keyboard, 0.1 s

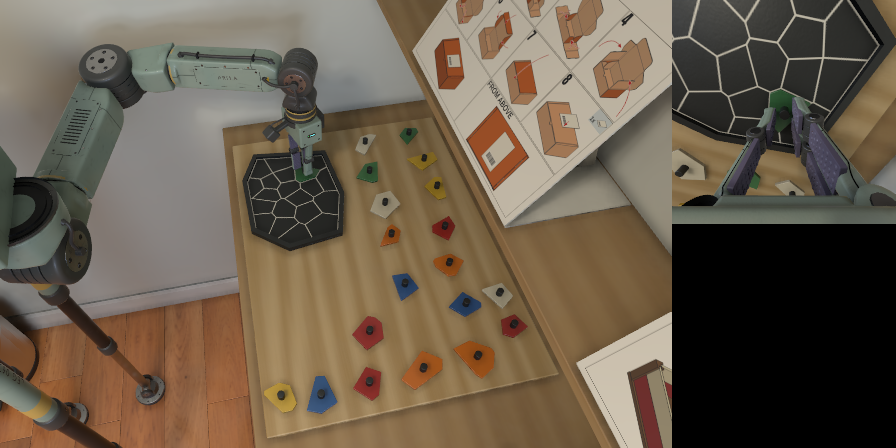R -74 808 787, 0 100 0, -52 0 86, 19. Base. Camera 859, 0 80 61, 100 0 0

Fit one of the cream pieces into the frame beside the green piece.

> d8 r3 w7 e3 l1
